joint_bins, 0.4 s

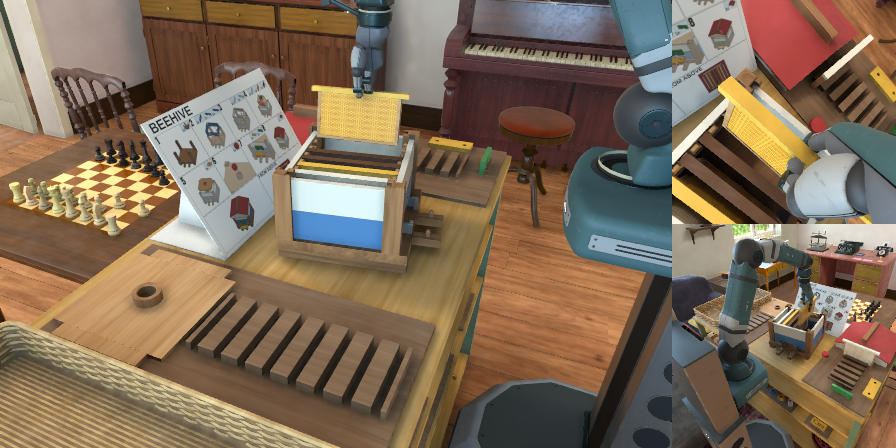R joints -3 19 94 66 85, 560 60 288, -7 60 -80, 11 -79 -60, 0, tips 24 76 98, 22 117 119, 5 40 64. Torso joints 634. Base. Camera 192 964 611, 35 -77 -53, -91 -42 0

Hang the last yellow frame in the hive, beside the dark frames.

126 138 144 102 124 0 128 128 128 128 128 128 128 128 128 128 128 128 128
